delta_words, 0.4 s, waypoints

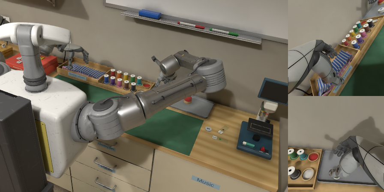R 144 748 1242, -36 89 27, 66 4 75, 55, tips 13 15 134, 25 87 136, 7 87 136, -11 87 131. L -324 733 1368, 11 99 9, -78 14 -61, 77, tips 11 -4 134, 25 -97 135, 6 -98 135, -12 -98 131. Base. Camera 851, 4 56 83, 100 -7 0

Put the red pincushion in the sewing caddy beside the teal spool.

R right 136 down 19 near 26 tipnear 14 cw 15 tipright 21 open 1t500500500i500500500m500500500r500500500 L close 1t500499499i500500500m500500500r500500500 B500500500
